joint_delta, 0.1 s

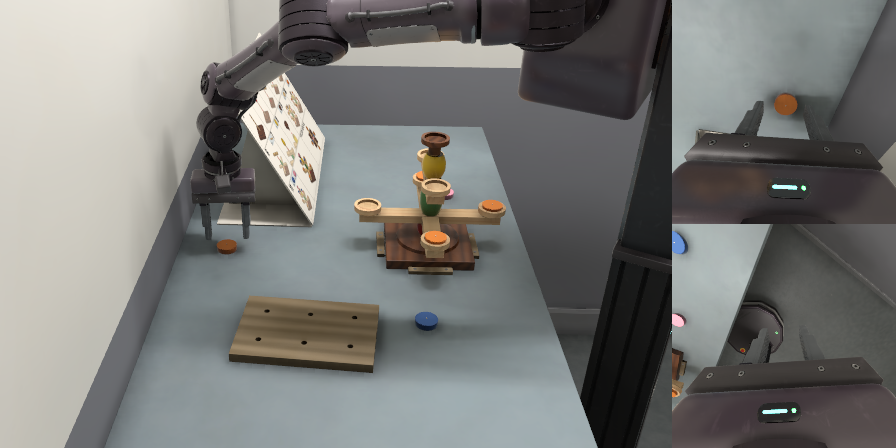R joints 80 118 -100 133 -72 -9 -51, 216 -430 171, 0 0 -100, -42 -91 0, 43. L joints 83 24 -127 53 -54 17 -108, 589 264 42, 0 0 -100, 82 57 0, 58. Torso joints 824. Base. Camera -190 1173 764, 44 -74 -51, -86 -52 1

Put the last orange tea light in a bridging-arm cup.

R500501500501500500500500 L497489498481500508497500 B500500500
